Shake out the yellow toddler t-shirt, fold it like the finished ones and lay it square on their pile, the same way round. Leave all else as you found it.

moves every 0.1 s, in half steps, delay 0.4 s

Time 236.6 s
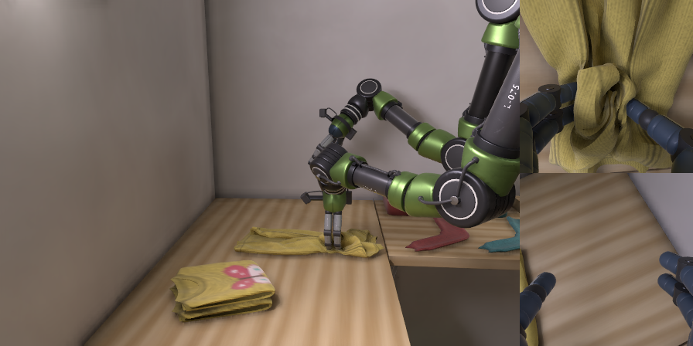C514 R545575600451582529551500586099t500441646i512558647m488558647e630564536 L545616532502600507527493596036t500524643i512471645m488471646e590562441

L503500506500500502500
L503500508
L503500508498500502500
L503500508
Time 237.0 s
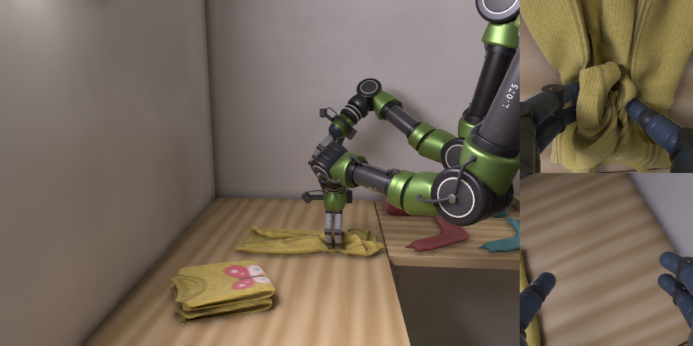C514 R545575600451582529551500586099t500441646i512558647m488558647e630564536 L546616533502600506527494596036t500525644i512472646m488472646e590561442

L505500507t500501500
L505498507
L503498506
L503498506500500500500
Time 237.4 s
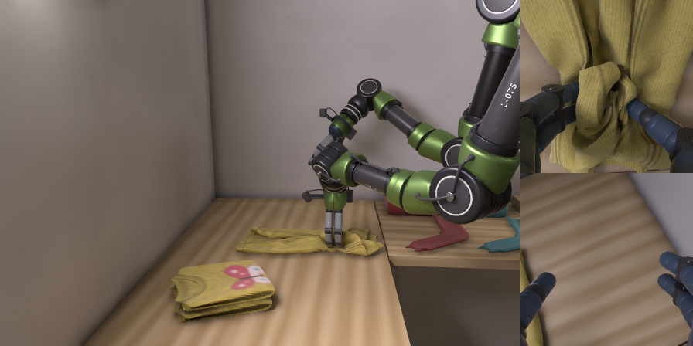C514 R545575600451582529551500586099t500441646i512558647m488558647e630564536 L546616535501600505527495596037t500526645i512472646m488472646e589561443

L503500506
L503500506
hold
hold
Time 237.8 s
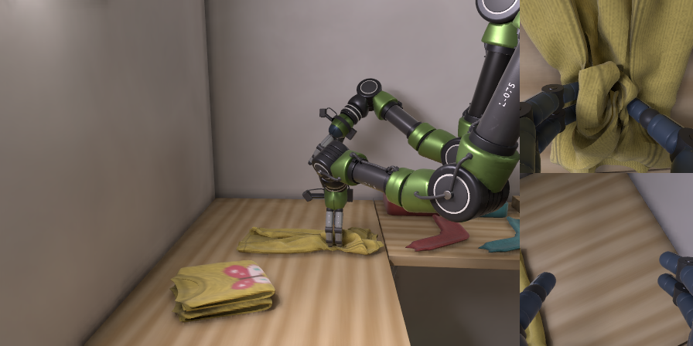C514 R545575600451582529551500586099t500441646i512558647m488558647e630564536 L547616536501600505527495596038t500527645i512472646m488472646e589560444

hold
hold
Lt500502501i500498501m500498501
Lt500512501i500489501m500489501
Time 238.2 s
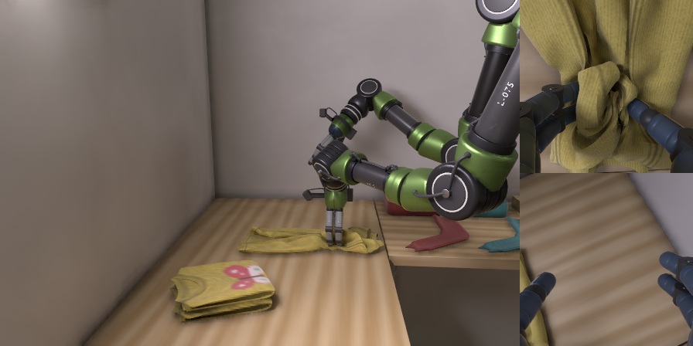C514 R545575600451582529551500586099t500441646i512558647m488558647e630564536 L547616537501600504527496596038t500527645i512472646m488472646e589560445

Lt500523501i500479501m500479501
Lt500525500i500477500m500477500
Li500480499m500479499
Li500485498m500484498
Li500489498m500489498
L502500498500500500500
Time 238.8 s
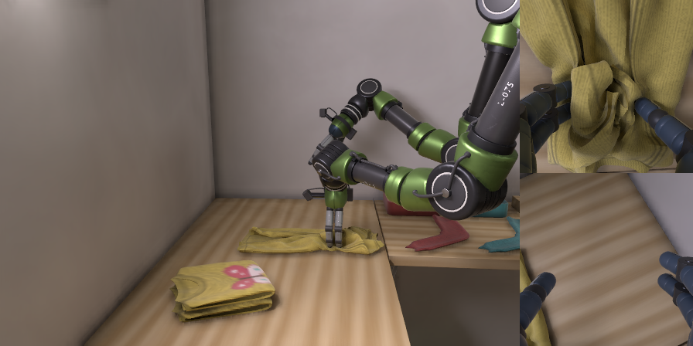C514 R545575600451582529551500586099t500441646i512558647m488558647e630564536 L547616537501600504527495596064t500541646i512460647m488460648e589560445

Lt500499500i500499500m500498500
L502498498t500495500i500507501m500506501
Lt500489500i500513502m500512502
Lt500485500i500516502m500516502
